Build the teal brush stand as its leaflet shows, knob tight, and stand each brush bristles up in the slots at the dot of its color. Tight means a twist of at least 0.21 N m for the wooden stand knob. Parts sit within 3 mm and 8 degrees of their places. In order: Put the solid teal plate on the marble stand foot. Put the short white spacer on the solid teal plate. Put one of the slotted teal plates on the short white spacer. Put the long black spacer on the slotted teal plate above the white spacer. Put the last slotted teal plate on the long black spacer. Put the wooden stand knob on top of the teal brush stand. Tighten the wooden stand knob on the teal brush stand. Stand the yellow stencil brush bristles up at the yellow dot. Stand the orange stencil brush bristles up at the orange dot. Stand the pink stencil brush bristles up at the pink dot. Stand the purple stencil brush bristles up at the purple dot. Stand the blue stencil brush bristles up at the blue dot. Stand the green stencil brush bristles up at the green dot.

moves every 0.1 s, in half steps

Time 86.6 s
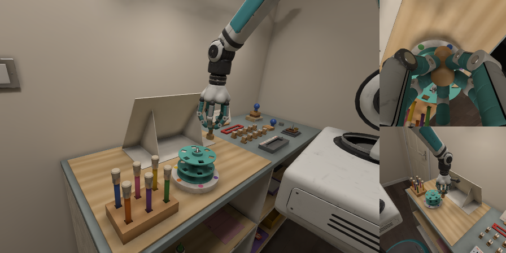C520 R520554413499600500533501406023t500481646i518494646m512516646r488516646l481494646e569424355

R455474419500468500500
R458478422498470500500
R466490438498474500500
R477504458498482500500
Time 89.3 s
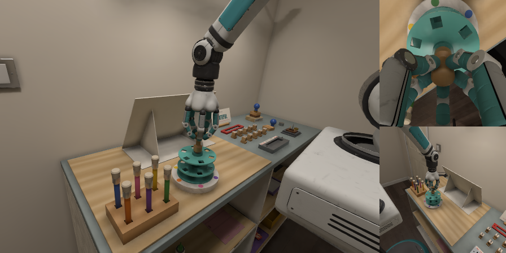C520 R509557394500600500558500418023t500481646i519494646m512516646r489516646l482494646e565423349

hold
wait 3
Rt501517490m485481485l521506487
R502498500500502500500
R502498500500514500500
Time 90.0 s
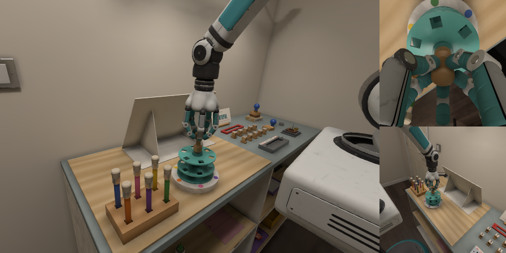C520 R509557394500600500556500417023t500481646i518494646m512516646r489516646l481494646e566423349

R502498500500528500500
R502498500500556500500
R502498500500586500500
R502498500500598500500
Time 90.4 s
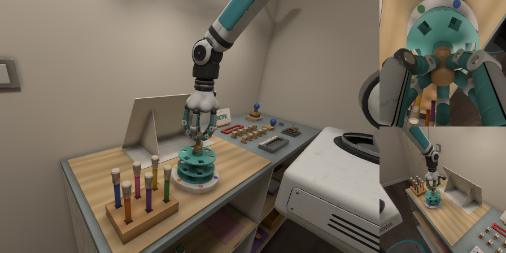C520 R509557394500600500509500400023t500481646i518494646m512516646r489516646l481494646e566423349

R502498500500600500500
R502498500500600500500
R502498500500602500500
R502498500500602500500
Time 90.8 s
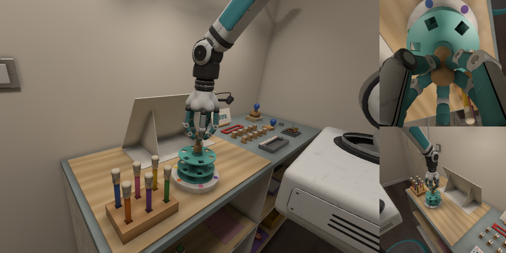C520 R509558394500600500436500423023t500481646i518494646m512516646r489516646l481494646e566423349

R502498500500600500500
R502498500500600500500
R502498500500602500500
R502498500500602500500
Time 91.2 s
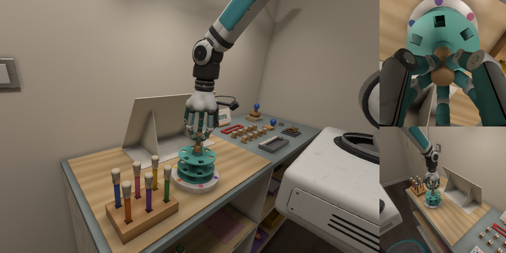C520 R509558394500600500401500490023t500481646i518494646m512516646r489516646l481494646e566423349

R502498500500602500500
R502498500498602500500
R502498500498600500500
R502498500500600500500
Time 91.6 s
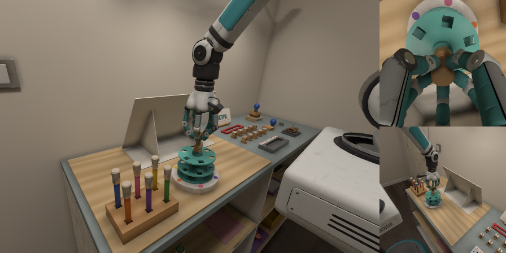C520 R509558394500600500422500563023t500481646i518494646m512516646r489516646l481494646e566423349

R502498500500602500500t501518490r513479485l521505488
R502498500500602500500
R502498500500600500500
R502498500500600502500
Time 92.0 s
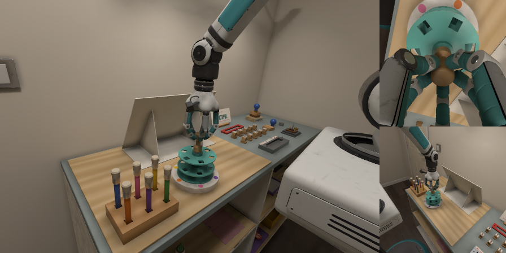C520 R509558394501600500488500599023t500481646i518494646m512516646r488516646l481494646e565423349

R502498500500602502500
R502498500499602502500
R502498500498600500500
R504498499500602500500
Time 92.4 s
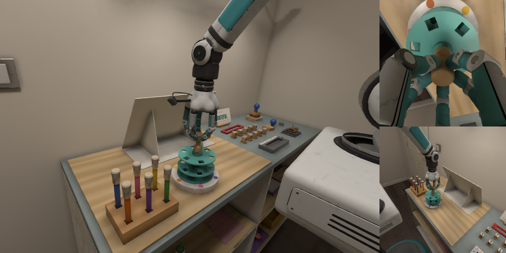C520 R509558394500600500562500579023t500481646i518494646m512516646r488516646l481494646e565423349

R504498499500602502500
R504498499500600502500
R502498500500600500500
R502498500500602500500
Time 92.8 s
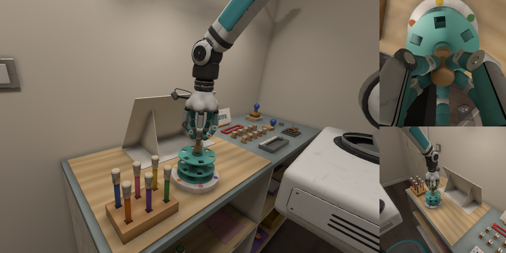C520 R509558394500600500599500512023t500481646i518494646m512516646r488516646l481494646e565423349

R504498499500600500500t501518489
R504498499500582500500t501518489
R502498500500558500500t501518489
R502498500500532502500t501518489l520506488
